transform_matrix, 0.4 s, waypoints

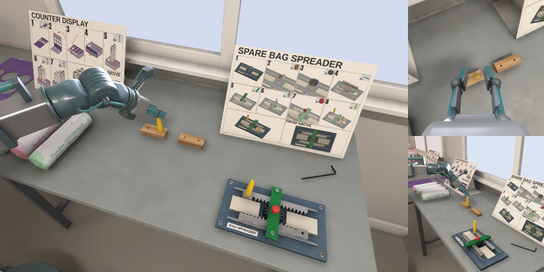R 655 -426 116, 60 -24 -77, -38 -93 0, 34. Base. Camera 178 -721 617, 64 18 -75, 29 -96 2
matrix: 0.709 -0.379 0.595 0.655 -0.293 -0.925 -0.241 -0.426 0.642 -0.004 -0.767 0.116; gripper: 0.034
base: 0.000 0.000 0.000

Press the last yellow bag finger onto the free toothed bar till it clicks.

matrix: 0.708 -0.379 0.595 0.655 -0.293 -0.925 -0.241 -0.426 0.642 -0.004 -0.766 0.045
